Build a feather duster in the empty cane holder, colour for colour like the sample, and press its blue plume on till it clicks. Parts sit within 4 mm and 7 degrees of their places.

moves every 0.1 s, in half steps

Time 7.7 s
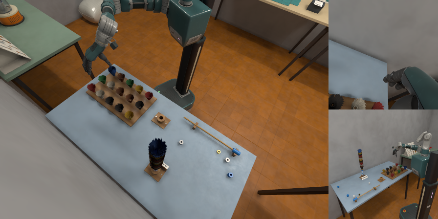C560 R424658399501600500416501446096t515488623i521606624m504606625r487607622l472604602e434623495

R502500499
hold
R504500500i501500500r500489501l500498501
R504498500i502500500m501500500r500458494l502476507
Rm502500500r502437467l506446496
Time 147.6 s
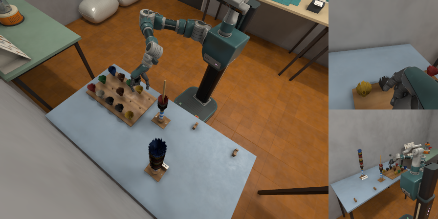C560 R477679385511589456402501478044t515506624i515587625m506543574r490540566l478539560e484643492

R422556549500534500500
R421560548502534501500
R419560546500536503500
R421560545500536503500
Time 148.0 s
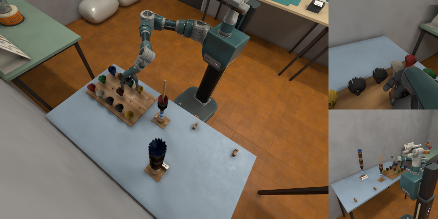C560 R459692395499589455400501504044t515506624i515587625m506543574r490540566l478539560e485648498

R422560543500534503500
R425556540499532502500
R440548532500528500500
R458536524502522501500
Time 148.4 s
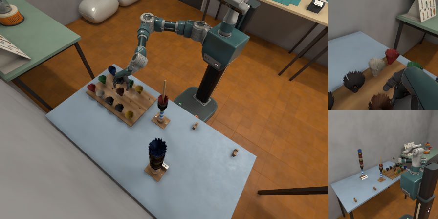C560 R445703402490589456403501523044t515506624i515587625m506543574r490540566l478539560e485653500

R478518513500512503500e498500493
R493506505e500496497
hold
hold
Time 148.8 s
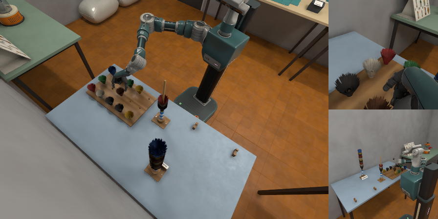C560 R442705404487589456404500528044t515506624i515587625m506543574r490540566l478539560e485653499

R504512498
R504524498
R503530500
R503526500
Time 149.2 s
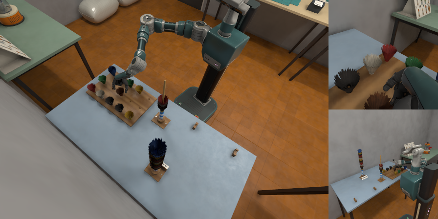C560 R442710404487589456404500528044t515506624i515587625m506543574r490540566l478539560e485654499

R503516500
R503504500
hold
Rt500502500i500497500
Rt500508500i500492500
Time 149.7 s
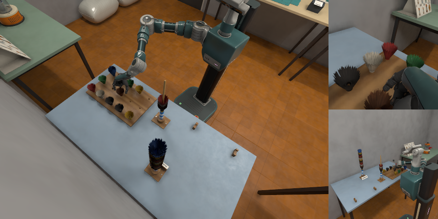C560 R442712404487589456404500528042t515507624i515585625m506543574r490540566l478539560e485655499

Rt500501500i500499500
Rt501504500i501497500m500500498r500501498l500500499
Rt500503500i500496500m500501500r500501500l501500500
Ri500495500r500500501
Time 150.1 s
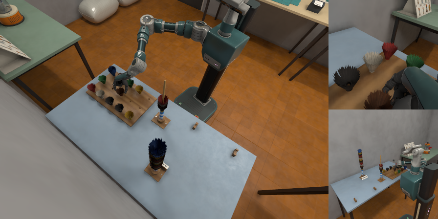C560 R442712404487589456404500528034t515512624i515580625m506544574r490541565l479539559e485655499

Rt500504500i500496500m500500501
Rt500501500i500498500
R503494500t501503500i501497500m500500498r500500498l500500498
R503478500i501496500m500500497r500500497
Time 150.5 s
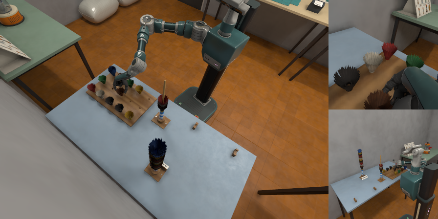C560 R442711404487589456404500528033t515513625i515579626m506544573r490540565l479539558e485655499

R505456497500498500500t500504500m500500497r500500497l500500498
R523434489500490500500m500500497r500501498l500500498
R541418477500482500500r500501498
R553412472500476500500
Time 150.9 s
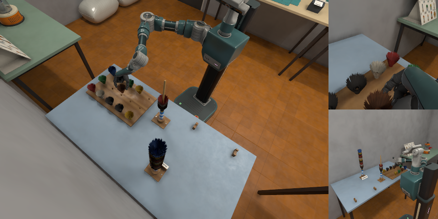C560 R447697400491589455402500520033t515513625i515578626m506544570r490541562l479539556e485651500

R556410469501474498500
R557410468501474498500
R559410466500474500500
R557410468500474500500e501466487
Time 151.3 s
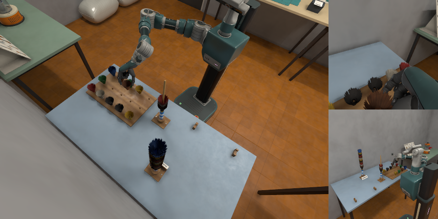C560 R459678394500589455400500501033t515513625i515578626m506544569r490541562l479539556e485645499

R557410468500474500500e502460483
R559410466500474500500
R559412466500476500500
R557410468500476500500
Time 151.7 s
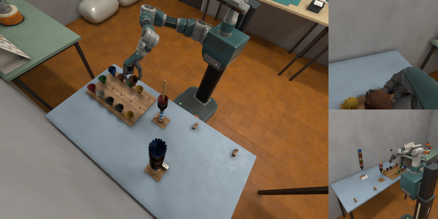C560 R470662387507589455401500485033t515513625i515578626m506544569r490541562l479539556e485637494

R559410466500474500500
R560412465500474500500
R560412465500474500500
R560412465500474500500t501504499
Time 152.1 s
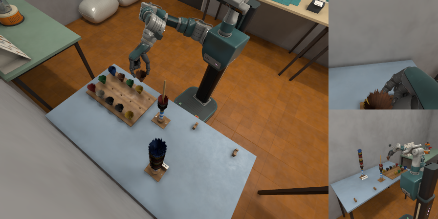C560 R482643380515589457406500467033t515513625i515578626m506544569r490541562l479539556e486629486

R560412465500474500500
R559414464500474500500
R560416462500474500500
R560418462499476502500e522456453
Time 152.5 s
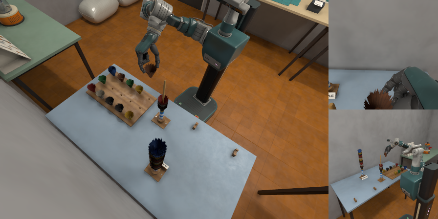C560 R494625372523589461414501450033t515514624i515578626m506544569r490541562l479539556e490620476

R556424464497478500500
R546440471498482499500
R531460480500486500500
R518478489
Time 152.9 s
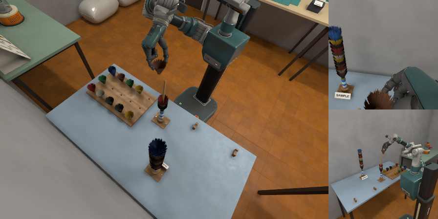C560 R504612366528589465422500438033t515514624i515578626m506544569r490541562l479539556e494613468

R508492497
hold
hold
R519504482
R533508465501500498500
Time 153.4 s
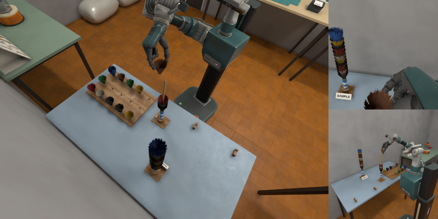C560 R505612365528589464422500438033t515514624i515578626m506544569r490541562l479539556e495613466

R537510461
R526506470
R513506485
R505506494
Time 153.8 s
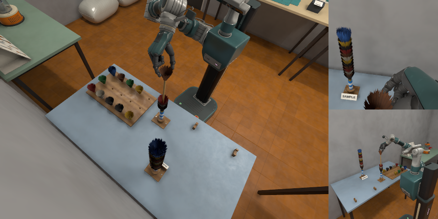C560 R510614358529589465422501438033t515514624i515578626m506544569r490541562l479539556e497612461

R501508498
R501508498
R503510500
R503512500
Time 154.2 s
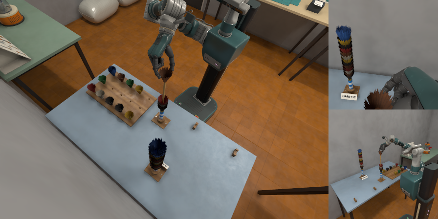C560 R510616358529589465422501438033t515514624i515578626m506544569r490541562l479539556e496613461

R504528501
R504548501
R503574500
R501592498
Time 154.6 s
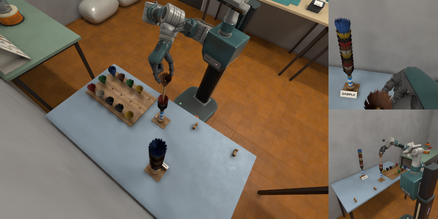C560 R510623358529589465422501438033t515514624i515578626m506544569r490541562l479539556e493618463

R503602500
R504604501
R504600501
R503590500e487538512
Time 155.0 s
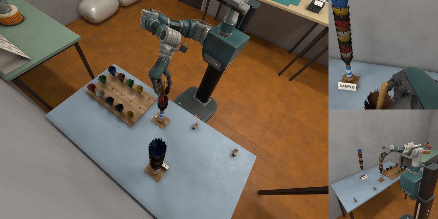C560 R510645358529589465422501438033t515514624i515578626m506544569r490541562l479539556e489628466

R503570500
R503548500t501502500
R503522500t500501500i500499500
Rt500499500i500501500
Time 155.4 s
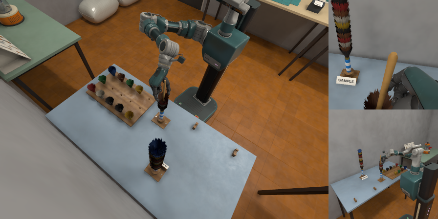C560 R510658358529589465422501438033t516513624i515578626m506544569r490541562l479539556e487633467

Rt500499500i500502500
Rt500498500i500502500
R503500500t500497500i500503500
Rt500494500i500506500m500500501r500500501l500500501
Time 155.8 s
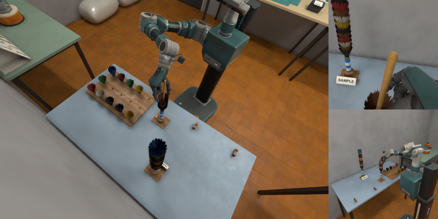C560 R510658358529589465422501438038t516510624i515582626m506544570r490541562l479539556e487633467

Rt500496500m500500503r500500502l500500502
Rm500500503
Rm500500503r500500502l500500502
Rr500500502
hold
Rm500500501r500499501
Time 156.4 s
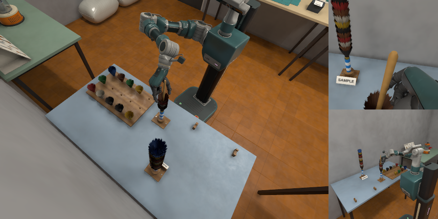C560 R510658358529589465422501438043t516507624i515586626m506544574r490541565l478539559e487633467

hold
hold
R488492516t499499501i499501500
R470488535500502500500
R443506543500506500500i500501500
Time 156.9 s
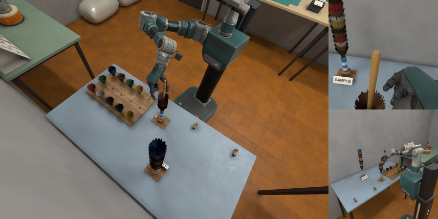C560 R507657361529589465421501438044t515506625i515587626m506544574r490540566l478539559e487633471

R422532538500512500500
R410556527500514500500
R409564522500514500500
R412570516500514500500
